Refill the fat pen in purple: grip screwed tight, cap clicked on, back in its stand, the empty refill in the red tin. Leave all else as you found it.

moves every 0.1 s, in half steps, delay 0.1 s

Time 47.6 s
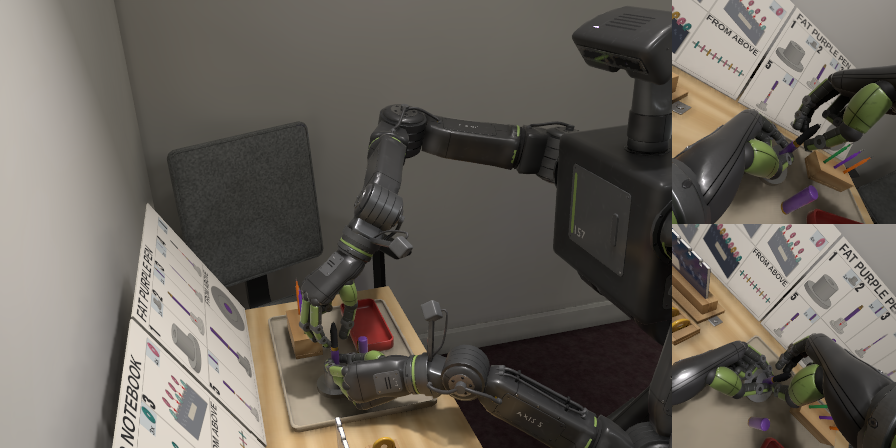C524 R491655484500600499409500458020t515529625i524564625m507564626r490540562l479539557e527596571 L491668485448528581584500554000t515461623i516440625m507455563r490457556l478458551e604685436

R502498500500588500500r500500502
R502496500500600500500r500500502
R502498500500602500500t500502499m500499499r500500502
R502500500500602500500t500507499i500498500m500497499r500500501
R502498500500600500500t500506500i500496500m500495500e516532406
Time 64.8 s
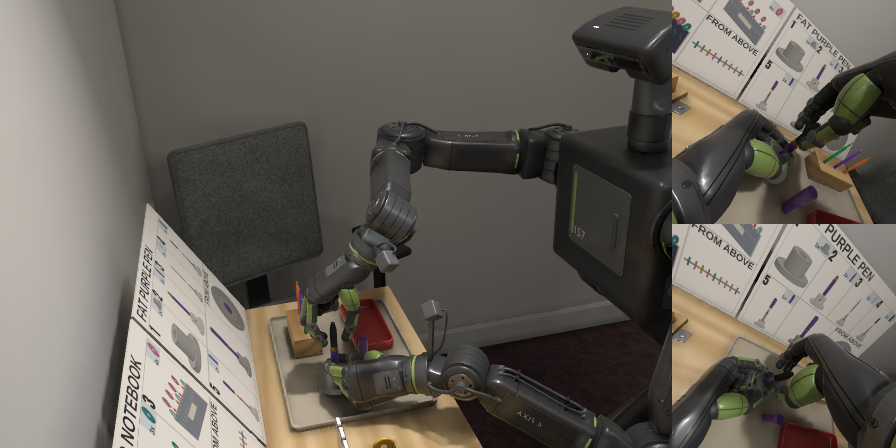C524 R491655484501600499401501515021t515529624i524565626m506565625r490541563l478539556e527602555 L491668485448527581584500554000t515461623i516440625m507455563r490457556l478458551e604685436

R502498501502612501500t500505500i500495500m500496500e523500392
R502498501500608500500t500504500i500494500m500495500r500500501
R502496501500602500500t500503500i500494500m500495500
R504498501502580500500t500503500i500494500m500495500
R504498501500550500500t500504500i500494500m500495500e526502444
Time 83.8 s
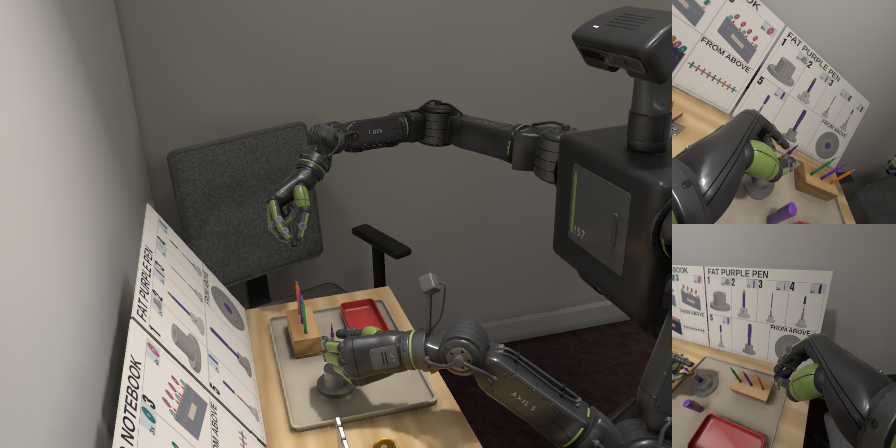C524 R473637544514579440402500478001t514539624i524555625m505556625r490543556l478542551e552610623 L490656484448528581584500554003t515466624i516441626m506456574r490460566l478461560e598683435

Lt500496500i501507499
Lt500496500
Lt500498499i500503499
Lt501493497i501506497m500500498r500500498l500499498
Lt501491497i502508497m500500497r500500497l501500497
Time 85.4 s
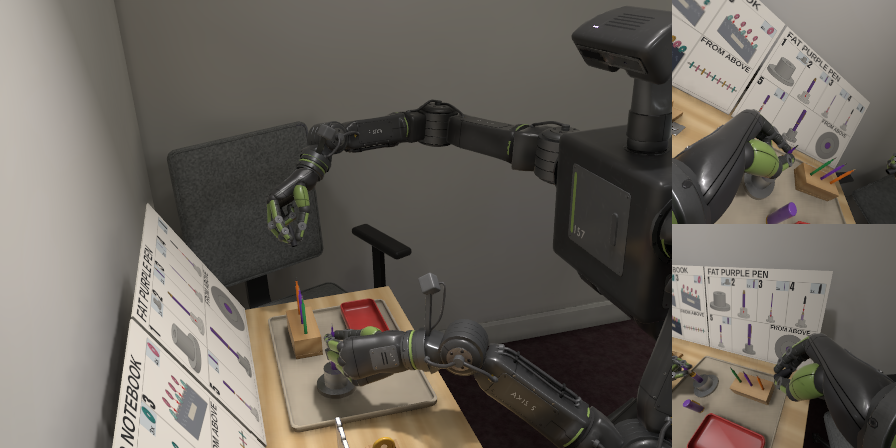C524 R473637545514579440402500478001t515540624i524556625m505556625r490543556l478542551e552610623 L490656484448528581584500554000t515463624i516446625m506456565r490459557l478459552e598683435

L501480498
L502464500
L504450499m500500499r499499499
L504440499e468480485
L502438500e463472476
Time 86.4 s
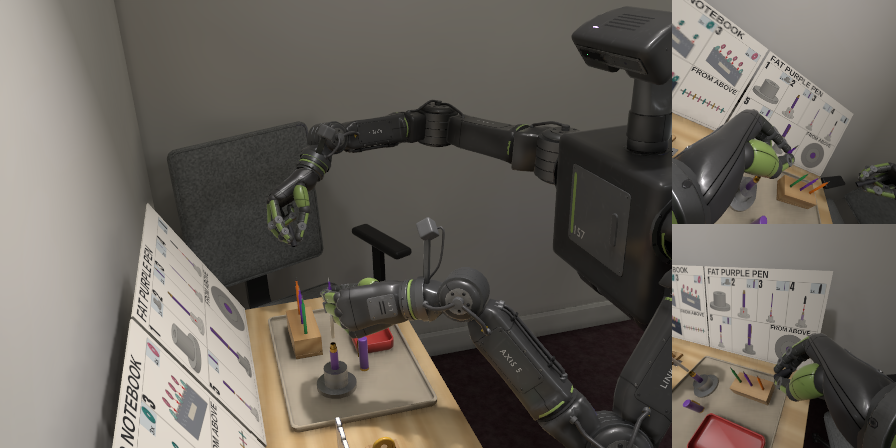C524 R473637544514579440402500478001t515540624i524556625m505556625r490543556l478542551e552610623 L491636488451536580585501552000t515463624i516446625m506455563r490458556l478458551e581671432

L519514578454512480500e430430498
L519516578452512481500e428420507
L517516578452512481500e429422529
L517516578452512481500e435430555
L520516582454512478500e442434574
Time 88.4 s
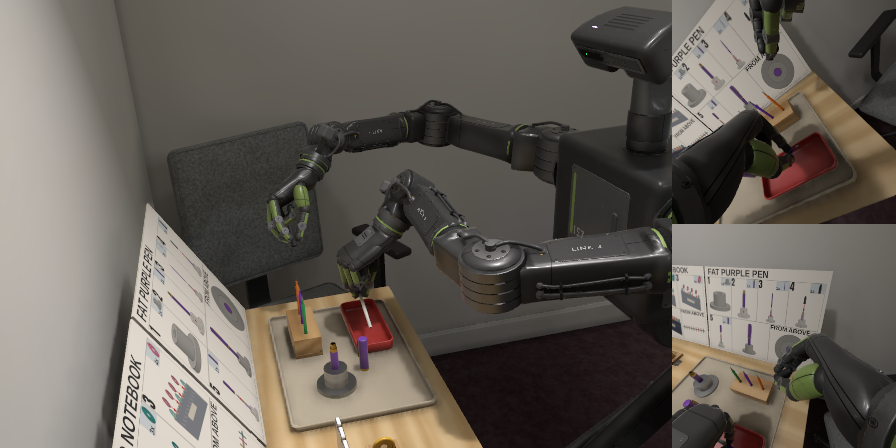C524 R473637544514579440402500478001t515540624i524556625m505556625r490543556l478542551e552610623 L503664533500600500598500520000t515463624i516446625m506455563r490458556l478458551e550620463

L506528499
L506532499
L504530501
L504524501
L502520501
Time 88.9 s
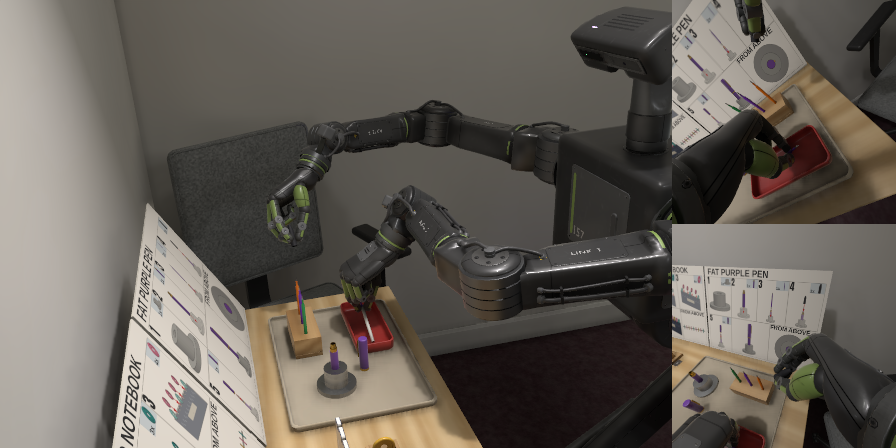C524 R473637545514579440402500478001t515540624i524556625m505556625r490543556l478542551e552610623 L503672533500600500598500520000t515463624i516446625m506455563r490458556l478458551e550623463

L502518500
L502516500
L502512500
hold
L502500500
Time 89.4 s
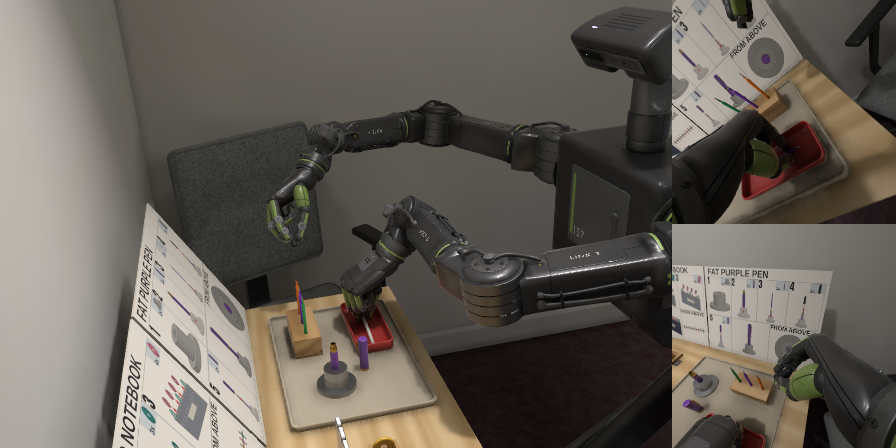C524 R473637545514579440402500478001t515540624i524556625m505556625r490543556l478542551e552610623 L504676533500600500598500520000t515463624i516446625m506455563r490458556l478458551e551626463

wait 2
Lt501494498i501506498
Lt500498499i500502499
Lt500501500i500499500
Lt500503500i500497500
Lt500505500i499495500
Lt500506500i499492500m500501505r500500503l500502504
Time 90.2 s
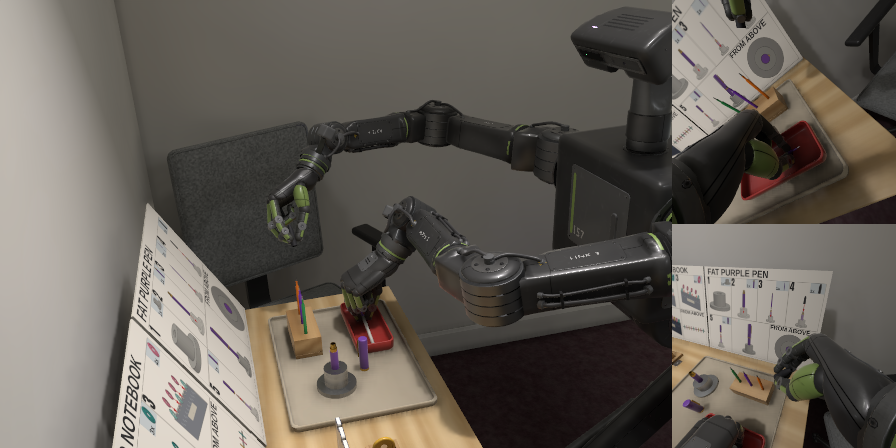C524 R473637545514579440402500478001t515540624i524556625m505556625r490543556l478542551e552610623 L503676533500600500598500520000t515465624i516445625m506455563r490458556l478458551e551626463

Lt500503500i499494500m500501504r500501504l500501503
Lm500501508r500502507l501502506
Rt502512495m500495497 L501496498m500500504r500500504l501501502
L501486498m500499504r500500504l501502503
L501472498t500501500i500499500m500500502r500500502l501501503
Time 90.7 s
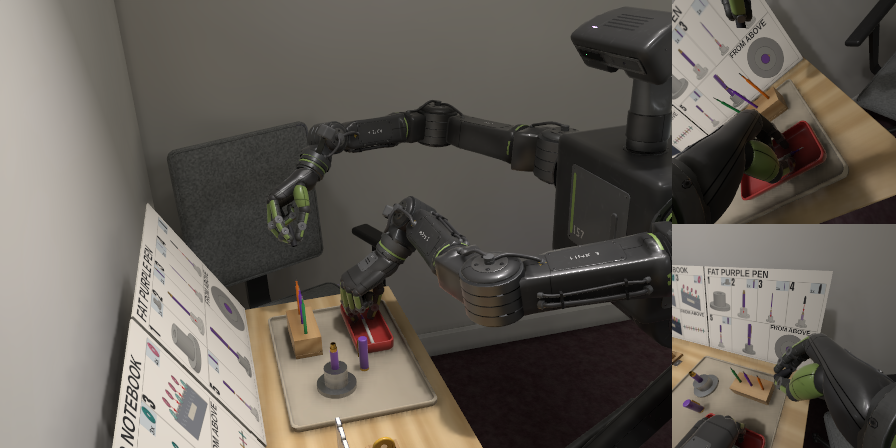C524 R473637545514579440402500478001t515540624i524556625m505556625r490543556l478542551e552610623 L503676533500600500598500520007t515469624i515438625m506457570r490459562l478460556e551626463

L499456496502498501500m500500502r500500502
L494440493507496502500m500500502r500500502e496468491
L483426481514492505500m500500502l500500501e494454477
L471416472520490507500r500501501e495440462
Re500504500 L463416466525488508500r500501501e497436455
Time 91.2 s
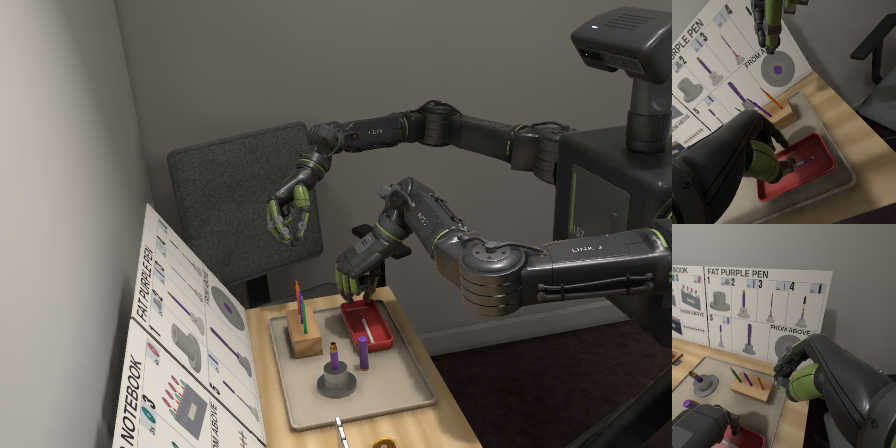C524 R473637545514579440402500478001t515540623i524556625m505556625r490543556l478542551e552609623 L500661531497600507597501525009t515470624i515437625m506456573r490459565l479461559e549615458

L461422464527486508500e503440454
Re500496500 L454438462522488507500e505452462
L448458457517490504500e505480468
L444474454515492505500e502498475
L446492455511494503500
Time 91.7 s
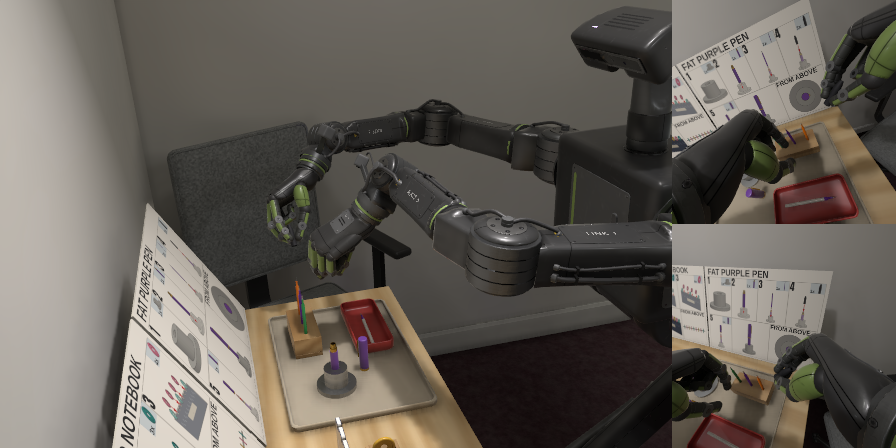C524 R473637545514579440402500478001t515540623i524556625m505556625r490543556l478542551e552609623 L487645522490596526594500535008t515470624i515437625m507456574r490460566l479461559e550606447

L456496463509494504500
L472496476
L487498487502498501500
hold
hold
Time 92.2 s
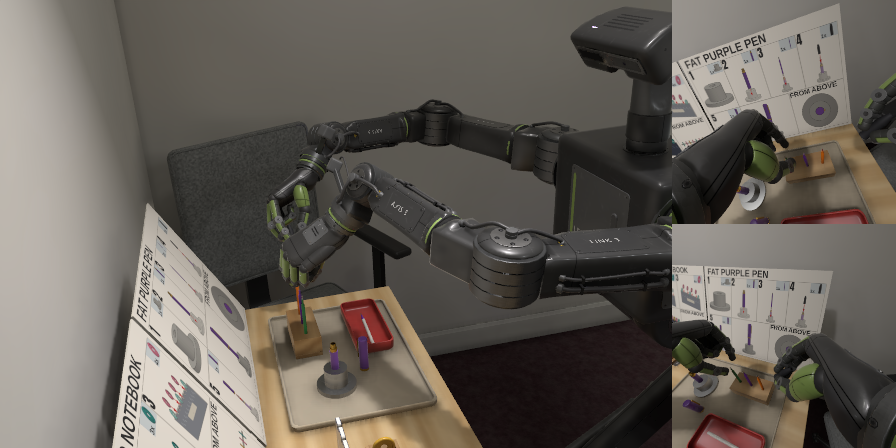C524 R473637545514579440402500478001t515540623i524556625m505556625r490543556l478542551e552609623 L477645515487594531592500539008t515470624i515437625m507456574r490460566l479461559e551607445

hold
Rt500512496m501495498 L500506508
L498514517
L496522519
Rt501512495m500493497 L496526517
L497532511
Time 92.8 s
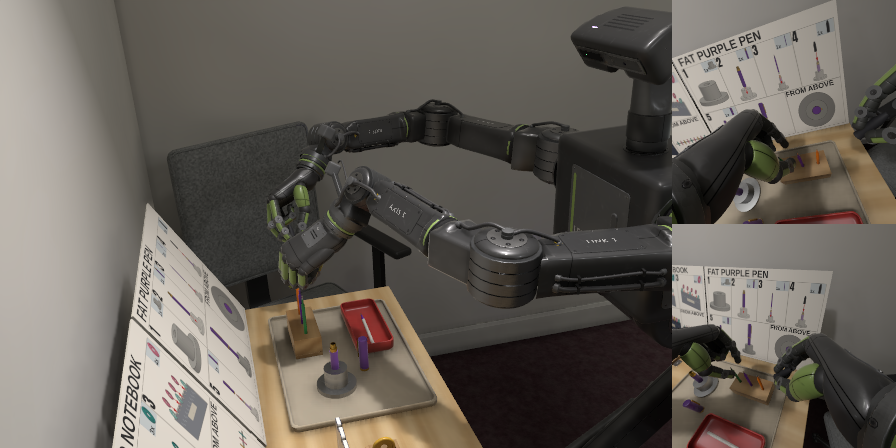C524 R473637545514579440402500478002t515540624i524556625m506556625r490543556l478542551e552609623 L476649519487594531592500539008t515470624i515437625m507456574r490460566l479461559e550610449

L499530506
L500524502
L502518501
hold
hold
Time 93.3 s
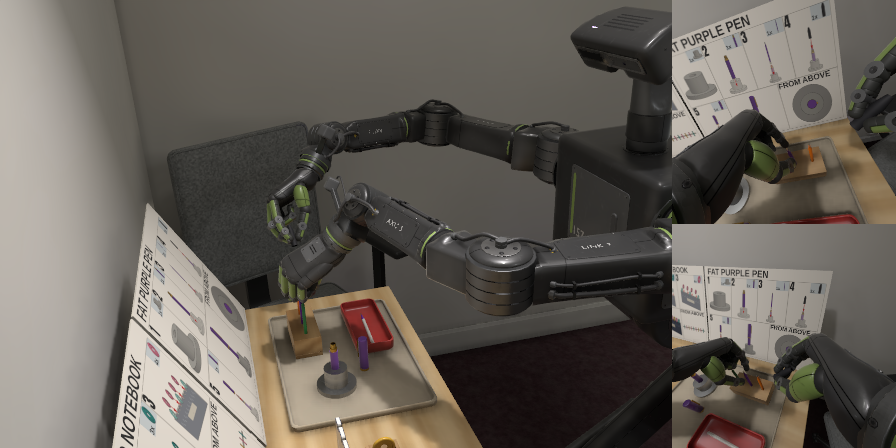C524 R473637544514579440402500478001t515540623i524556625m506556625r490543556l478542551e552609623 L476656521487594531592500539008t515470624i515437625m507456574r490460566l479461559e550614451

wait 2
L502498500
Lt500496500i500505500
hold
Lt500496500
Lt500496500i501505500
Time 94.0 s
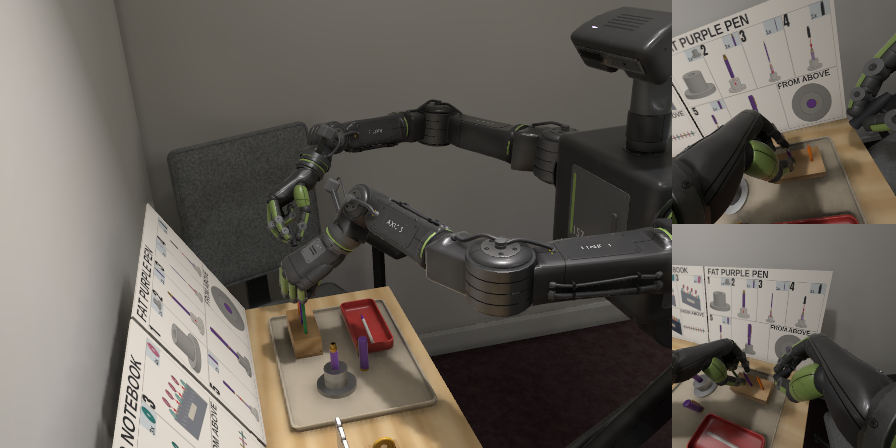C524 R473637545514579440402500478001t515540623i524556625m506556625r490543556l478542551e552609623 L476656521487594531592500539003t515467624i516441625m506456574r490460566l479461559e550614451

Lt500496500i501505500
Lt500496500i501505500
Lt500496500i501505500
Lt500498499i500503499
Lt500495498i500506497m500500498r500500498l500499498
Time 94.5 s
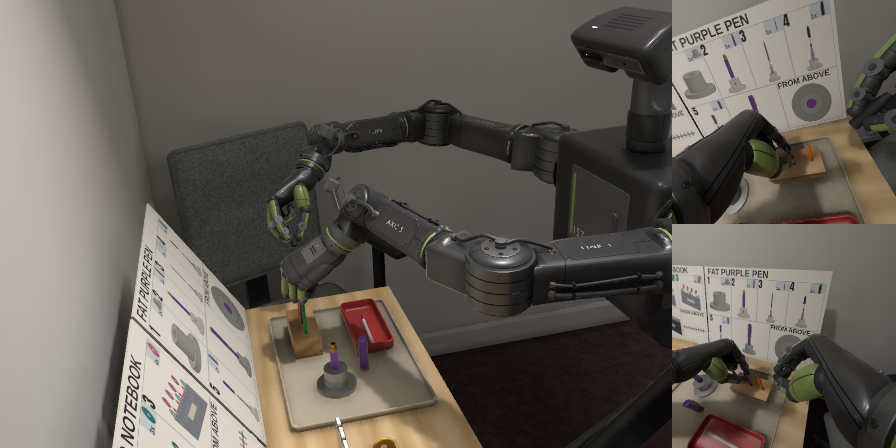C524 R473637545514579440402500478001t515540623i524556625m506556625r490543556l478542551e552609623 L476656521487594531592500539000t515463625i517445626m506456574r490460566l479461559e550614451

Lm500500497r500500497l501500497
Lt501492498i501507498m500500497
Lm500500497r500500497l501499498
Lm500500497r500500497l500499498
hold
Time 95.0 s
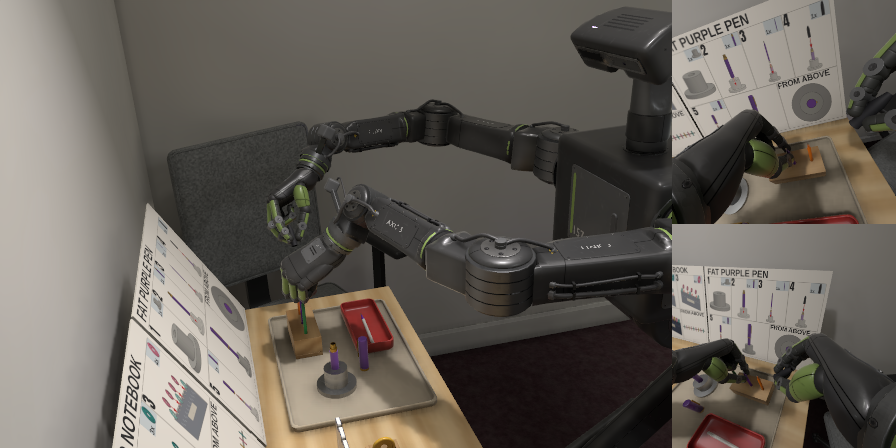C524 R473637545514579440402500478001t515540623i524556625m506556625r490543556l478542551e552609623 L476656521487594531592500539000t515462624i516446626m507456570r490460562l479461556e550614451

Lm500500497r500499498l500499498
L502494500
L502490500
L501484498t501494498r500499499e499488502
L501478498e500486502
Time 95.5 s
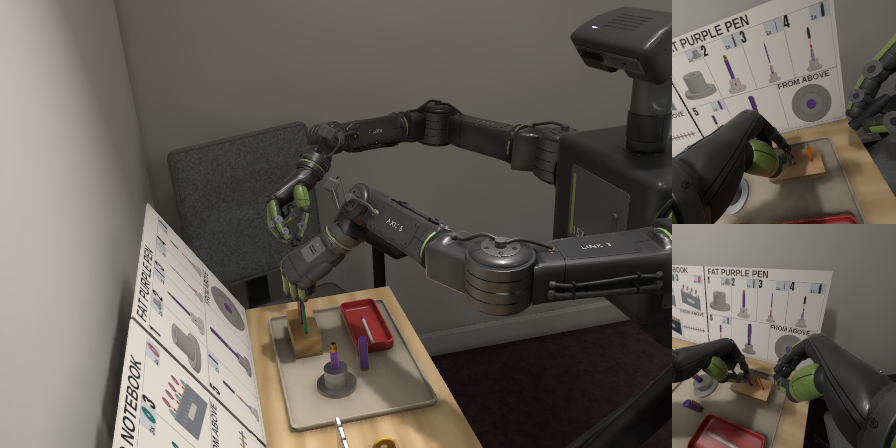C524 R473637545514579440402500478001t515540623i524556625m506556625r490543556l478542551e552609623 L476655521487594531592500539000t515462624i516446626m507456567r490459560l479459554e550613451

L503476497e500486502
L504478499
hold
L502492500
hold
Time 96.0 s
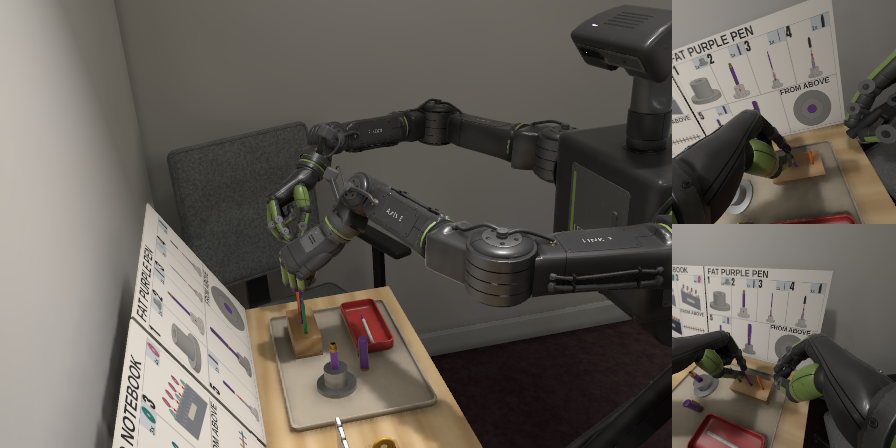C524 R473637545514579440402500478001t515540623i524556625m506556625r490543556l478542551e552609623 L475651521487594531592500539000t515463624i516446626m507456566r490458559l479459554e550610451

hold
L504486499
L504472499
L502446500
L502426500e505448511
L504414499e507434513
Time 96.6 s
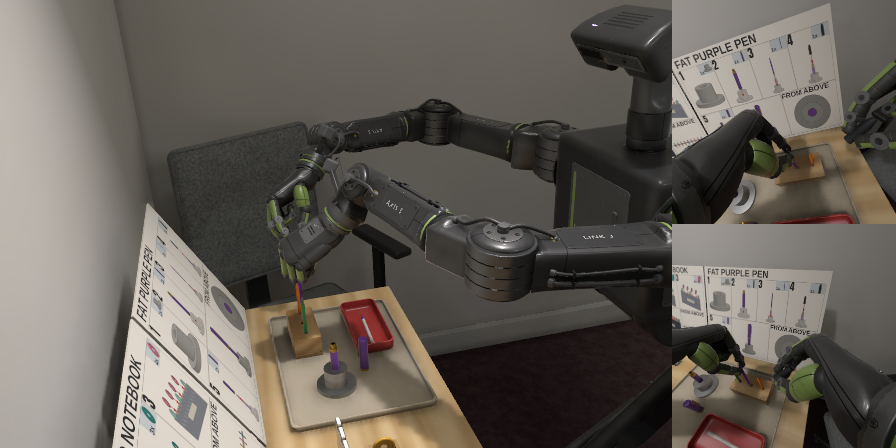C524 R473637544514579440402500478001t515540623i524556625m506556625r490543556l478542551e552609623 L475643521487594531592500539000t515463624i516446626m507456566r490458559l479459554e550604452

L507412494e510446506
L516426472e507468480
R502498493 L523452443502498500500e508488449
R505500478500496500500 L532476420e512496423
R511500458502490501500 L540490408502498500500
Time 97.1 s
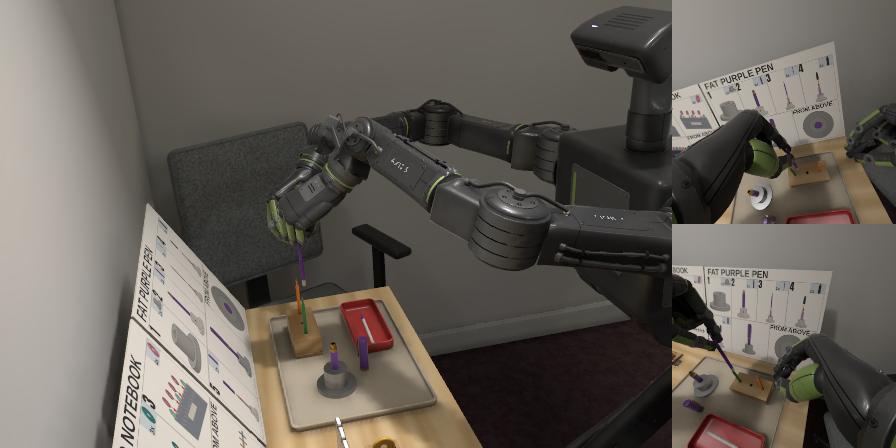C524 R473637544514579440403500478001t515540623i524556625m506556625r490543556l478542551e551609623 L479625513487594532592500539000t515463624i516446626m507456566r490458559l479459554e553595442

R513500435502484501500 L541498406
R517502416502478501500 L542502408500498498500
R517506409504476501500 L537510415500498498500
R517506409504476501500e462496452 L532516428500498500500
R519504409502478501500e460492446 L522528456
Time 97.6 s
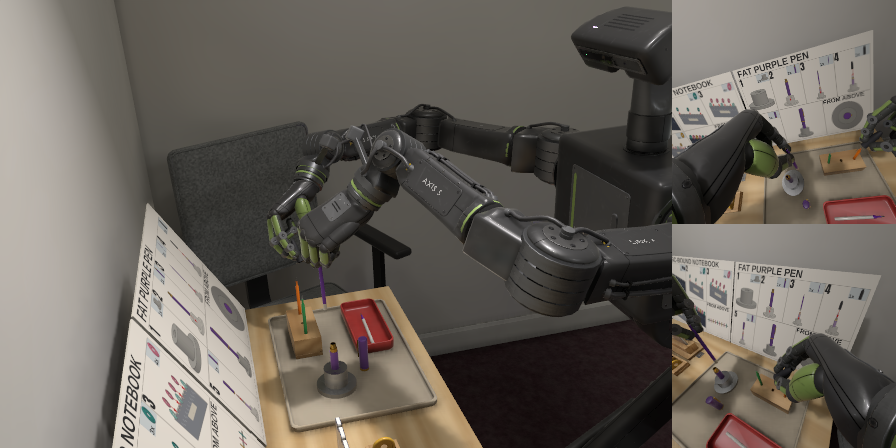C524 R477639524524580446408500460001t515540623i524556625m506556625r490543556l478542551e541609612 L488626489486594532591499541000t515463624i516446626m507456566r490458559l479459554e561599418

R518502413503478503500 L510536481
R514504431502482501500 L503534495500500498500
R509500453500488502500 L502520500
R508498475 L502510500
hold
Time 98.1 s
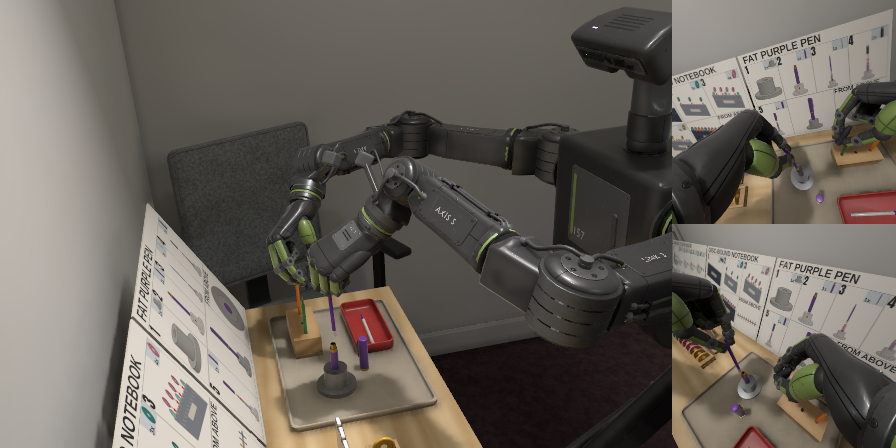C524 R480640507531582451416500446001t515540623i524556625m506556625r490543556l478542551e535609602 L490634485487594532591499542000t515463624i516446626m507456566r490458559l479459554e562603416

hold
hold
hold
hold
R500498500
hold
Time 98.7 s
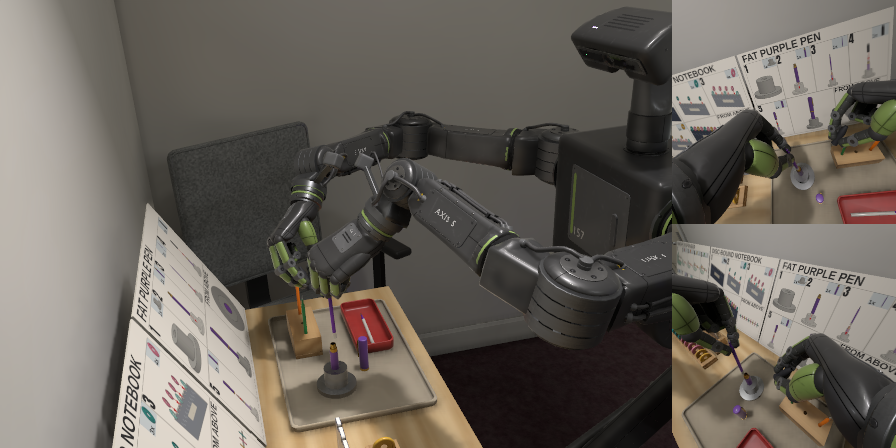C524 R481640506531582451416499446001t515540623i524556625m506556625r490543556l478542551e535609602 L490634485487594532591499542000t515463624i516446626m507456566r490458559l479459554e562603416

R502498500
hold
R504498499502500500500
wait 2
R502498500 L502498500500500502500
L501498498501500504500e501498498
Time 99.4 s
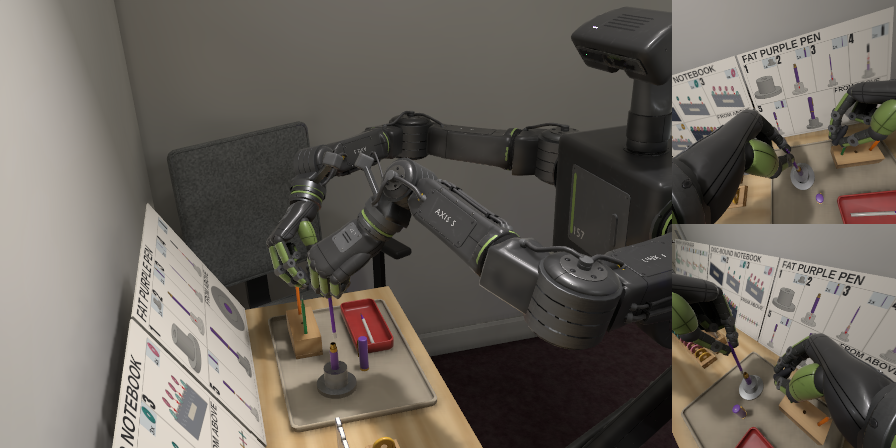C524 R480640506531582452416500446001t515540623i524556625m506556625r490543556l478542551e535609602 L490634485486594532591499542000t515463624i516446626m507456566r490458559l479459554e562603416

L501498498499500504500e503498495
L501498498499500504500e501500498
hold
hold
hold
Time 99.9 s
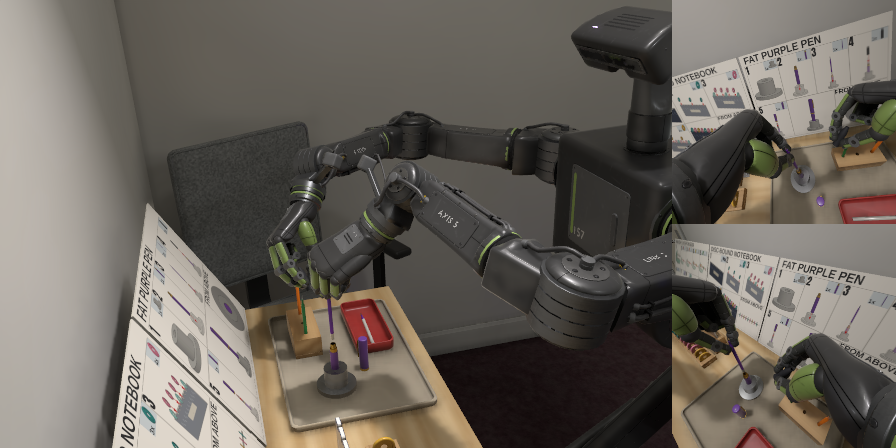C524 R480640506531582452416500446001t515540623i524556625m506556625r490543556l478542551e535609602 L490634485484594531591502542000t515463624i516446626m507456566r490458559l479459554e562603415

L504498499
L504502499
L504506499
L501506498
L501506498
L502506500
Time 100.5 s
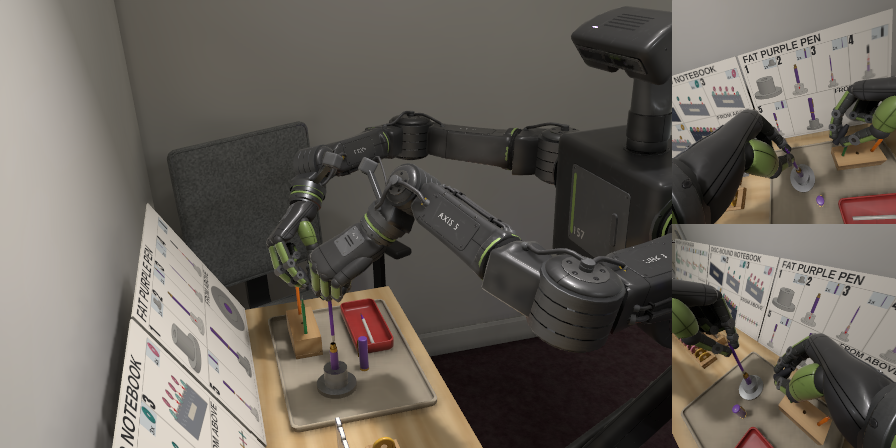C524 R480640506531582452416500446001t515540623i524556625m506556625r490543556l478542551e535609602 L490636485484594532591502542000t515463624i516446626m507456566r490458559l479459554e562604415

L504508499
L504508499
L502508500
hold
hold
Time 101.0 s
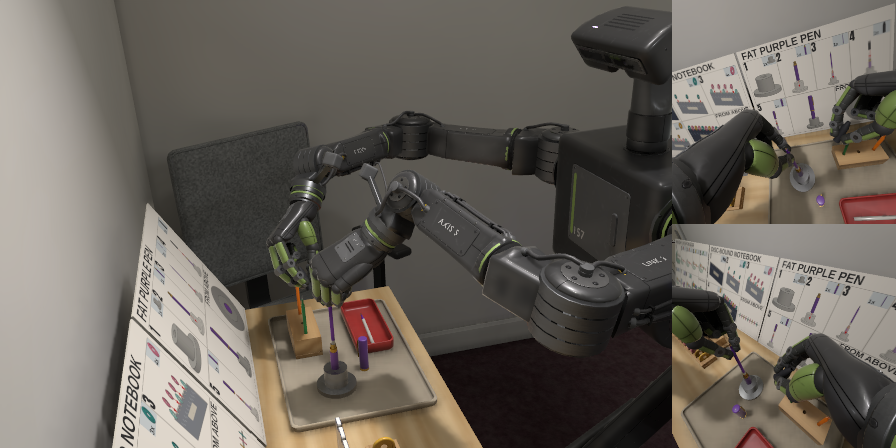C524 R480640506531582452416500446001t515540623i524556625m506556625r490543556l478542551e535609602 L490638485484594532591502542000t515463624i516446626m507456566r490458559l479459554e562605415

hold
L503504497
L503514497
L502528500
L502534500
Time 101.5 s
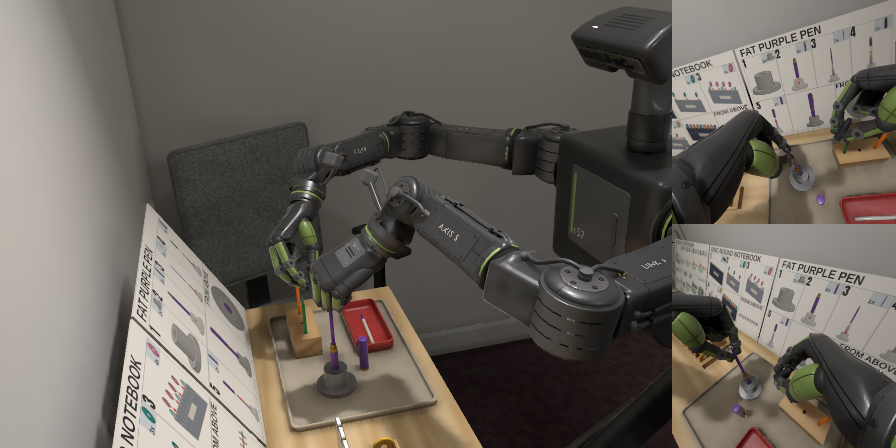C524 R480640506531582452416500446001t515540623i524556625m506556625r490543556l478542551e535609602 L490642484484594531591502542000t515463624i516446626m507456566r490458559l479459554e562607414

L504538499e500518498
L503536497e501514498
L502536500
L504536499
L502522500
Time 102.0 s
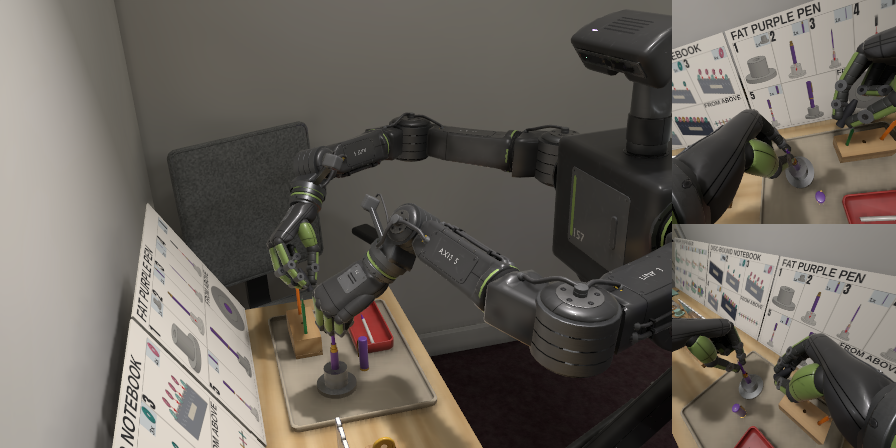C524 R480640506531582452416500446001t515540623i524556625m506556625r490543556l478542551e535609601 L490652485484593532591502542000t515463624i516446626m507456566r490458559l479459554e562612414

L501516498
L501506498
hold
hold
Lt501495499i501505498
Lt500498500i500502500
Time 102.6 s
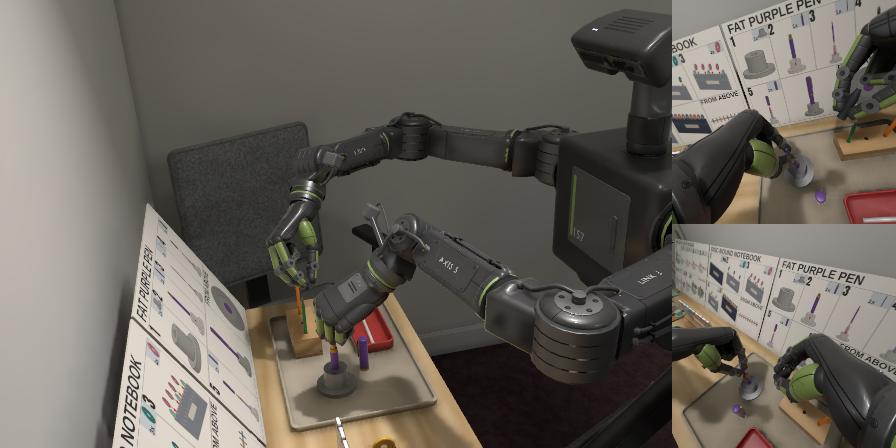C524 R480640506531582452416500446001t515540623i524556625m506556625r490543556l478542551e535609601 L490655484484593532591502542000t515463624i516446626m507456566r490458559l479459554e563613413

Lt500501500i500499500
Lt500503500i500497500
Lt500505500i500496499
Lt500509499i498487498m500500504r500500502l500501502
Lm500500505l500502503
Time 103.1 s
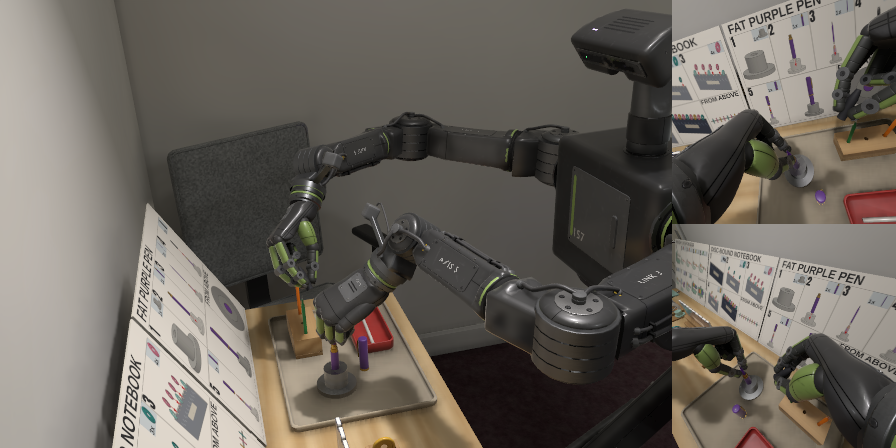C524 R480640506531582452416500446001t515540623i524556625m506556625r490543556l478542551e535609601 L490655484484594532591502542002t515467625i516444626m507456567r490458560l479459554e563613413

Lt500503500i499492500m500500505
R503496497 Lt500501501m500501503r500500502l501501503
R506496490503496505500 L504504499509498504500m500500502r500500502
R512496483509490510500 L505510497519498510500m500500502
R518494471514484515500 L506520492531496517500r500500502l500500501
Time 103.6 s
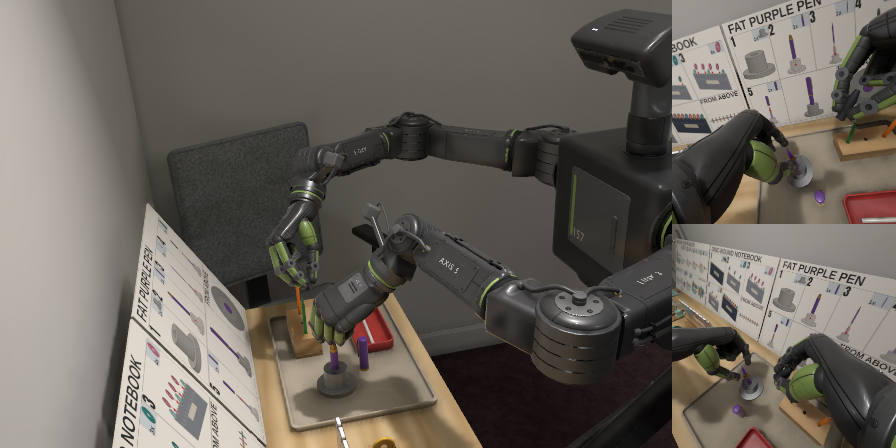C524 R481640505530584454417499444001t515540623i524556625m506556625r490543556l478542551e534609600 L490655485482592536590502543012t515472625i515434626m507457573r490459563l479461558e564616411

R522492462519480518500 L506526492541494523500l500500501
R523492459521480520500 L506528492545494524500e546570462
R526492461519480520500 L507528494545494524500t500500499r500501501l500499501e550570467
R526492463519478520500 L507528496545494524500
R524496463519478520500 L509532496542494523500r500501501
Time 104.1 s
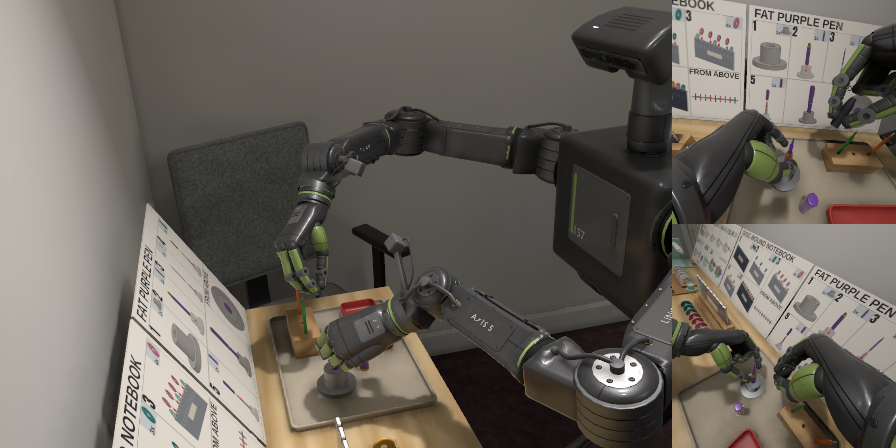C524 R486639496521594474429497430001t515540623i524556625m506556625r490543556l478542551e531602591 L491662484462566565587502548012t515472625i515434626m507457574r490459565l479461559e577635402

R520494464519480520500 L507528496543494525500
R520498464519480520500 L505528497542494523500
R518500463517480521500 L505524497533496519500
R516504465517482519500 L504516499524496513500
R512506472513486513500 L502508501512498507500
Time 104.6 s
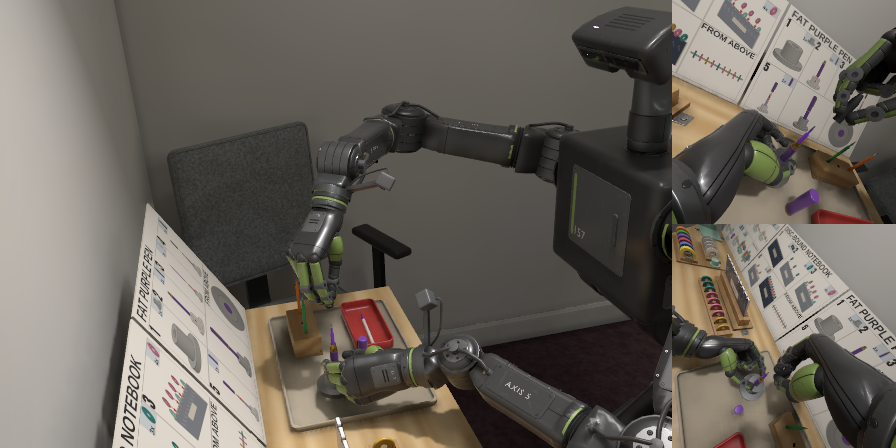C524 R490640487506600494445498417001t515540623i524556625m506556625r490543556l478542551e529597581 L491668484450532580585500553012t515472624i515434626m507457574r490460566l479461559e590657404

R507504480509490510500
hold
hold
R502498501
hold
